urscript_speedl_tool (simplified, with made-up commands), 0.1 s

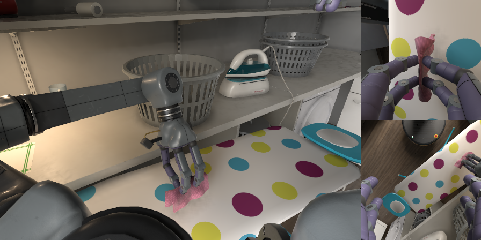R 318 -1 380, 0 100 0, -98 0 19, 151, tips 22 -87 176, 22 87 176, -22 87 176, -22 -87 176. L 14 424 436, 22 92 -32, -53 39 75, 3, tips 22 11 176, 22 -12 177, -22 -11 177, -22 11 176. Camera 464, 0 47 88, 100 1 0

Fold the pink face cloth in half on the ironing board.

right: speedl(in_tool([0.000, 0.000, 0.000, 0.00, 0.00, 0.00]), a=5)
right: rq_move(0)
right: set_thumb([0.000, 0.000, 0.000])
right: set_index([0.000, 0.000, 0.000])
right: set_middle([0.000, 0.000, 0.000])
right: set_ring([0.000, 0.000, 0.000])
left: speedl(in_tool([-0.006, 0.070, 0.014, 0.41, -0.02, 0.01]), a=5)
left: rq_move(254)
left: set_thumb([0.000, 0.000, 0.000])
left: set_index([0.000, 0.000, 0.000])
left: set_middle([0.000, 0.000, 0.000])
left: set_ring([0.000, 0.000, 0.000])
